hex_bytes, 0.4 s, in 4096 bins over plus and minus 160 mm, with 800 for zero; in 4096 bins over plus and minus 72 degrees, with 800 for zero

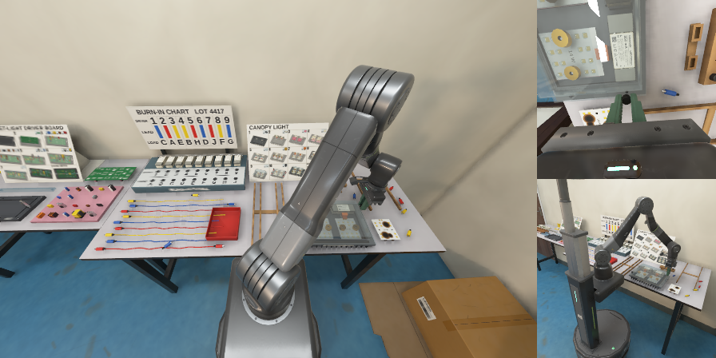R 408 632 470, 0 100 0, 0 0 100, 14. Base. Head 0 45. Camera 709, 0 71 71, 100 0 0

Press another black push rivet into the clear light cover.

80580182980080380BEF1800800800800800
